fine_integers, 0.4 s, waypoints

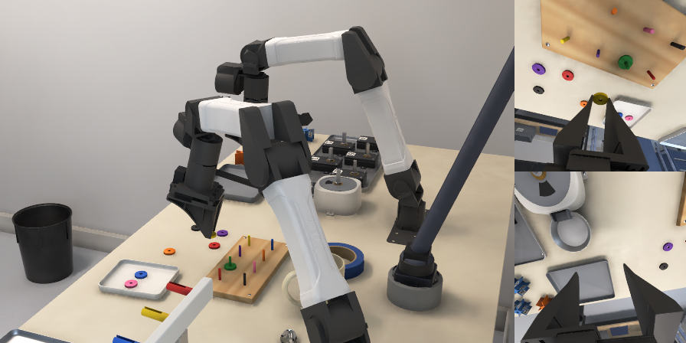R 398 -296 122, 4 2 -100, 2 100 2, 75. L 408 21 77, 23 5 -97, -18 98 1, 24. Camera -148 1164 712, 34 -86 -37, -93 -37 -1
39779,-29584,12167,287,31009,316,7500,40834,2110,7657,-2554,28989,396,2393

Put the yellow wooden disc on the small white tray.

39782,-29576,12167,285,31009,316,7500,47001,10874,7314,-2606,28859,213,2030
